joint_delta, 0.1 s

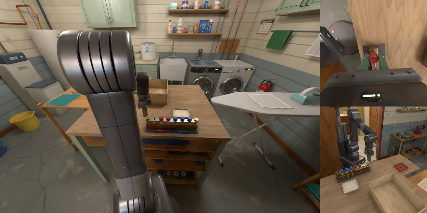R joints 9 16 92 0 72 105, 443 -126 982, 0 0 -100, 92 -40 0, 27. Torso joints 357. Base. Camera -87 -31 1415, 76 -28 -58, -35 -94 0

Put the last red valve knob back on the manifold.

R556499506497495445474 B500500500
